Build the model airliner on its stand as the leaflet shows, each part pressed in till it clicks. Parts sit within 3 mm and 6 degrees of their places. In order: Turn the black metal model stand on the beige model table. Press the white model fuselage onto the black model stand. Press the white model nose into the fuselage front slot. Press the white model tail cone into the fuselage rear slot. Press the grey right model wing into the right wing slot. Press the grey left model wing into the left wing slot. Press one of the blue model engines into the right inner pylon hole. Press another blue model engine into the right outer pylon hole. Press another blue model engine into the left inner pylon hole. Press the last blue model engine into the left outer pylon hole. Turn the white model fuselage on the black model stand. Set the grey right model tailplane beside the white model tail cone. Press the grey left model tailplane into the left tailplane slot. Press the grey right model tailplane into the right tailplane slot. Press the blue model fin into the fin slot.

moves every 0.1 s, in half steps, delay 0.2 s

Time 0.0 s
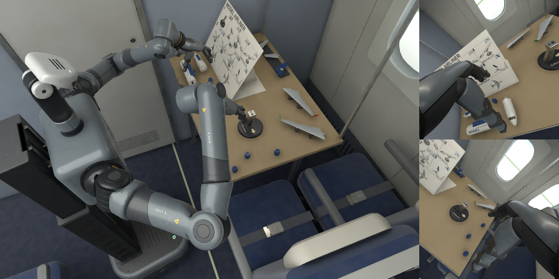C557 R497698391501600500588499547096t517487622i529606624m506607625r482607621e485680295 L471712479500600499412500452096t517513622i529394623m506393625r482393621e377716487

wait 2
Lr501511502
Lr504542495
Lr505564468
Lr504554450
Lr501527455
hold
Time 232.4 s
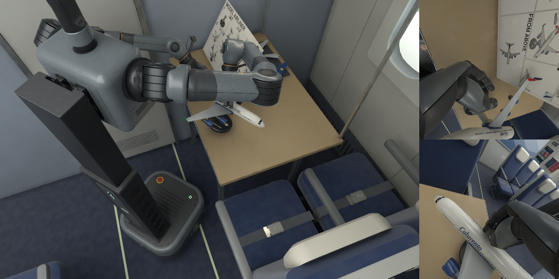C557 R505731440499600501473501404000t518553616i524558624m506542616r486543556e527655387 L485741487583516447509402485016t517470624i525437625m506437624r487460567e362691502

Rt498486505i500497500m500511507r500501498
Rt497485505i500498500m500510506r500500501
Ri500498500m500509505r500499503
R499502503r500499504 L497500503
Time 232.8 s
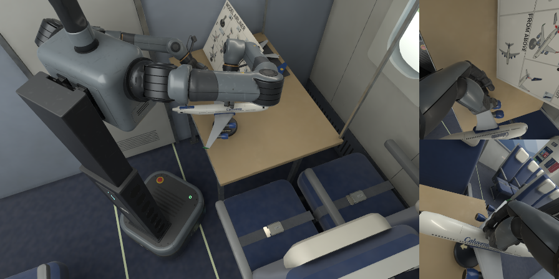C557 R506732440499600501473501404000t519547618i524558626m506547621r486544554e527655387 L485741486583516447509402485017t517470624i525437625m506437624r487460567e362691502

R498496501t498494501i500498499m500506503r500499505 L491496505
R500488500500498500500t499493501i500503499m500511503r500499505 L486494509
R509480501500492500500t500487502i501511500m500516502r500499505 L485494516
R515480501500486500500t500484502i502517500m500519501r500499505 L482496526
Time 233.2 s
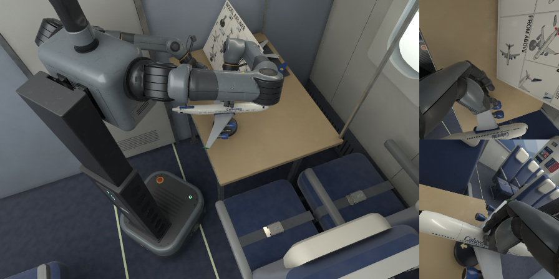C557 R506731440499600501474501403004t516535621i524557625m506555624r487542560e527654387 L484740488583516447509402485017t517470624i525437625m506437624r487460567e360690503

R520488501500482500500t501482501i502519500m500519500r500499505 L483498540
R523496500499478498500t501482500i502518499m500518499 L484500550
R528500500499478498500r500499502 L484500555
R528502500499478498500 L483500553
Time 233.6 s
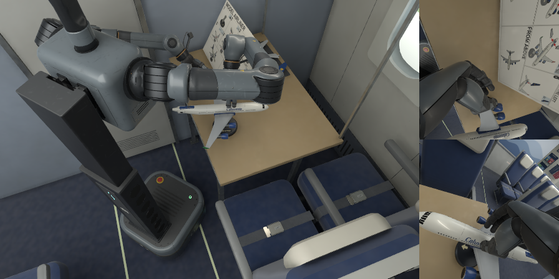C557 R509728440499600501484501401040t516519623i526576625m506575625r487541566e527652387 L481740494583516447509402485017t517470624i525437625m506437624r487460567e357689503

R523502500500478500500t500498501i500501500 L487500545
R517500500500484500500 L491500533
R509500501500492500500 L494500517
hold
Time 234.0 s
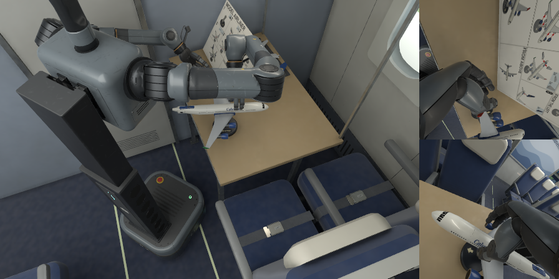C557 R514728440500600500500500400059t517509623i527584625m506584624r487540567e527651387 L477740505583516447509402485017t517470624i525437625m506437624r487460567e356689504

hold
hold
hold
R497516499
R499532496
